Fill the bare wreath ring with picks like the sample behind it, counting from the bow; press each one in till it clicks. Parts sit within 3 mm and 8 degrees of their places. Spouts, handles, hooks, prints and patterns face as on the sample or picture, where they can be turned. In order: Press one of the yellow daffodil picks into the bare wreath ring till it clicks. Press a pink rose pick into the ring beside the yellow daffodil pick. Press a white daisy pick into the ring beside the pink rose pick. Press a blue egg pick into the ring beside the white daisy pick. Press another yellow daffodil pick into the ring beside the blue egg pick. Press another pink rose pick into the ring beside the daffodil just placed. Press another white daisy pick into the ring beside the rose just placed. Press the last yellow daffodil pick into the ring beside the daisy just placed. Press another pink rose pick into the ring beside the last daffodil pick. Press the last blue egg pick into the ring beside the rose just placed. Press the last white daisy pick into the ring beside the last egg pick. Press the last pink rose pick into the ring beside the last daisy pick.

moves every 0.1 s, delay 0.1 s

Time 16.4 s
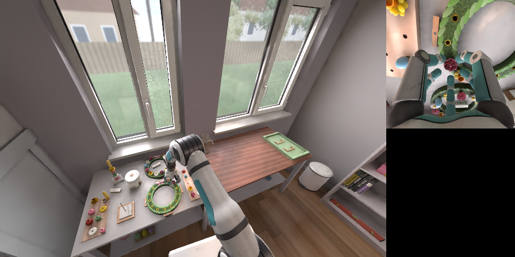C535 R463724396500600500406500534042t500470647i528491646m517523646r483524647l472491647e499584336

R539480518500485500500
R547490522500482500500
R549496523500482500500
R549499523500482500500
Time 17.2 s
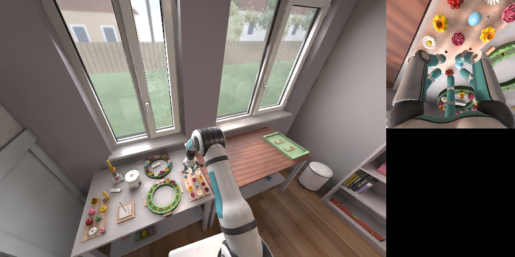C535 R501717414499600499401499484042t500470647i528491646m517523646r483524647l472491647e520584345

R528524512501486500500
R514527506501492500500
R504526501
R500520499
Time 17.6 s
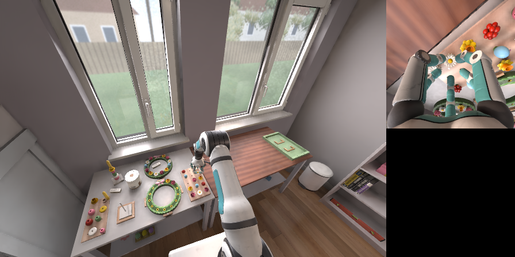C535 R510728419500600500406500467042t500470647i528491646m517523646r483524647l472491647e523592349

R500513499500500500500
R501505500
R501501499
hold
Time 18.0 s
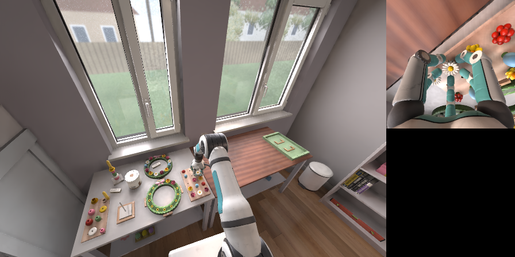C535 R511733419500600500406500467042t500470647i528491646m517523646r483524647l473491646e523595351

hold
hold
hold
R500500500t500503500i499501500m499499500r501498500l502501500
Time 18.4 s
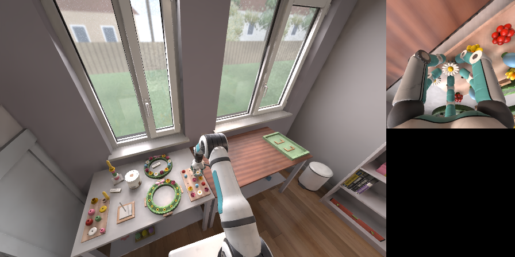C535 R511733419500600500406500467042t500470647i528490646m517523646r483524647l473491647e523595351

R500501500t500505500i496502500m497497500r503496500l504502500
Rt500505500r503496500l504502500
R500500499t500505500i496501500m497497500r503496500l504502500
Ri496501500m499499500r503496500l504502500
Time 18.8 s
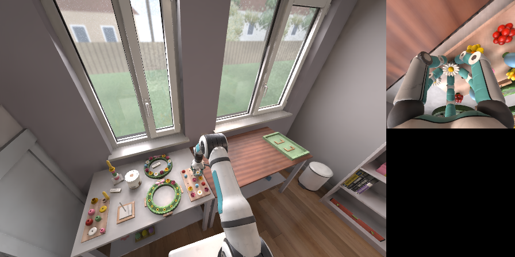C535 R510733419500600500405500467035t500475647i525492646m515521646r485520647l477492646e523596351

R500498499t500500499i498500500m501500500r500499499l502501500
R500493499t500510495i489504494m493490494r507490493l511504494
R500485499t500518490i478507487m486480487r514481486l522507486
R500475499
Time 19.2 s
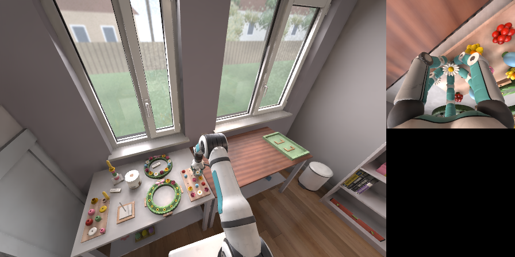C535 R510731419500600500406500467031t500476646i523493646m515520646r487518646l479493646e523593350

R497468496r513482488
R486469488500499500500t500516492m486482488l520506488
R474475479500498500500
R465486471500498500500
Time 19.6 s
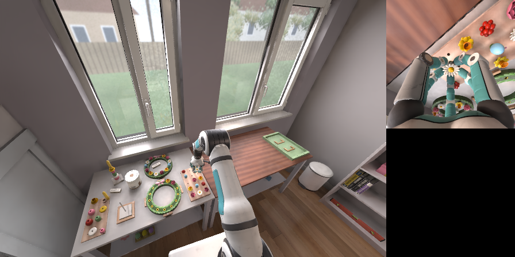C535 R506719415500600500406500466030t500477646i523493646m514520646r487518645l480493645e520583344

R461494468500498500500
R459498467
R459499467499499500500
R459500466499498500500
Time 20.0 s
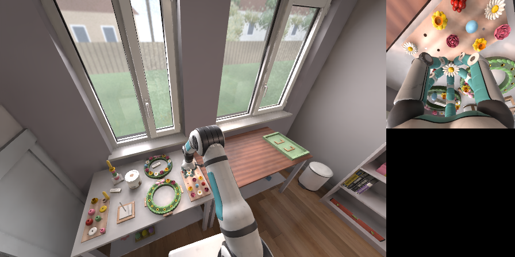C535 R488717402500600500407500464030t500477646i523493646m514520646r487518645l480493645e511577338

R461502467500498501500
R467507472500498501500
R475511479t500517491i477506487m486481487r515482487l521507487
R486514488500499500500t500516492i479506488m487482488r514484489l520506489
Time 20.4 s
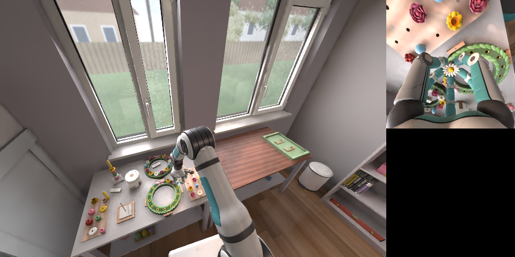C535 R474718390500600500408500462030t500477646i523493646m514520646r487518645l480493645e504576334

R495514495
R500508499m486482488
R501502499
R501499499500500501500
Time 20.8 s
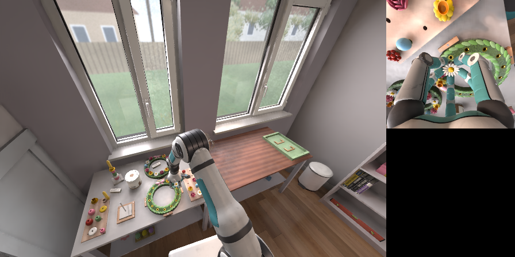C535 R469724387500600500408501461030t500477646i523493646m514520646r487518646l480493646e500579334

hold
hold
R502506500
R503513500
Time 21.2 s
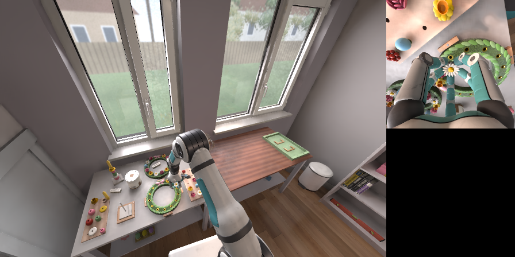C535 R469724387500600500408500461030t500477646i523493646m514520646r487518646l480493646e500580335

R503514499
R502511499
R501511500
R501514499t500517492i477506487m485481487r515482488l522506487
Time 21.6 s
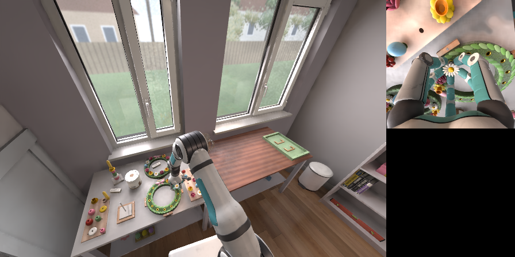C535 R470730387500600500408500461030t500477646i523493646m514520646r487518646l480493646e499584337

R501516499t500518490i476506485m484479485r516481486l523507485
R501516499i476507486m485479486r515479485l523508485
R502517499t500520489i474508484m483477484r516477483l525509484
Rt500522487i471509482m481475481r518475481l528509481
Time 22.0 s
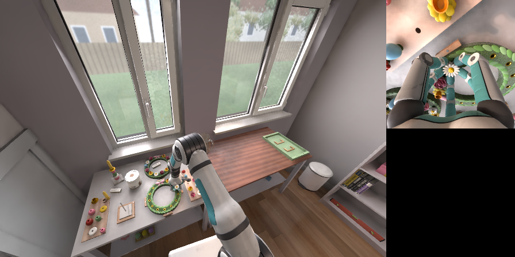C535 R469734388499600501408500461029t500477646i523493645m515519645r487518645l480493645e498587339

hold
hold
R502509499t500512494i484505492m490487492r510487492l515505492
R502504499t500500501i499500500m500499500r500499500l501500500
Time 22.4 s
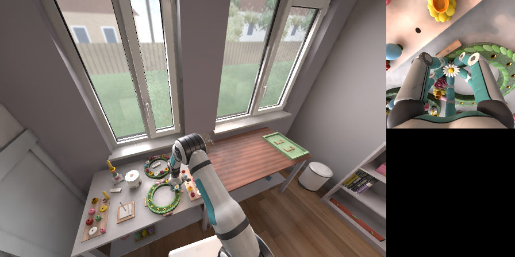C535 R469733388499600500408500461030t500477645i523493645m515519645r487518645l480493645e498587339

R502502499t500499500i500499500m500500501r500501500l499500500
R502500499i500499500m500499500
Rt500499499m500500499r500500499
R501499499i500500499m500500499l500500499
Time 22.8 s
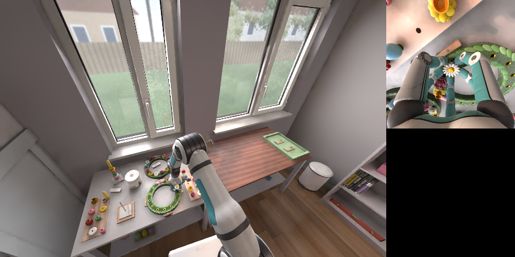C535 R470733387500600500408500461035t500475646i525493645m516521645r486520645l478493645e499586338

Rt500497500i503499500m502502500r498502500l497499500
R501497499t500497500i503499500
R502491499t500498500m501502500l498499500
R502483499t500498500m500501500r498502500l497499500
R502474500500501500500i500499501m500501501r498502501l497499501
